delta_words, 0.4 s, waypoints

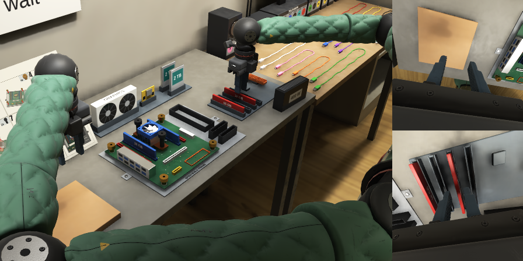R 181 757 1354, 0 100 0, 65 0 76, 24. L -272 648 819, 0 100 0, 65 0 76, 42. Camera 823, 2 57 82, 100 -3 0

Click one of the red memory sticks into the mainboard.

R down 24 away 1 tipaway 0 L away 1
